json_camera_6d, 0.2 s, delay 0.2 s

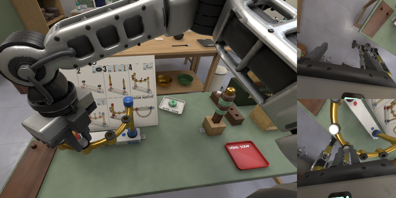R -160 101 325, 0 75 66, 42 -60 68, 20. L -536 136 142, 0 75 66, 92 -26 29, 110. Base. Head -23 41. Camera 1345, 0 -75 -66
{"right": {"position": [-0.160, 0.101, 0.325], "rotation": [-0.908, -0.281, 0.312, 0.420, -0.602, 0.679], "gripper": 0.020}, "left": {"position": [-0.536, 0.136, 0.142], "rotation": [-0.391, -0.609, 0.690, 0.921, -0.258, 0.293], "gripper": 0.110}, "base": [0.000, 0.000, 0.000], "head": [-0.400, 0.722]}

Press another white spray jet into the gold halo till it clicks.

{"right": {"position": [-0.159, 0.098, 0.325], "rotation": [-0.908, -0.276, 0.315, 0.419, -0.600, 0.681], "gripper": 0.000}, "left": {"position": [-0.537, 0.135, 0.143], "rotation": [-0.391, -0.607, 0.692, 0.921, -0.259, 0.293], "gripper": 0.110}, "base": [0.000, 0.000, 0.000], "head": [-0.398, 0.722]}
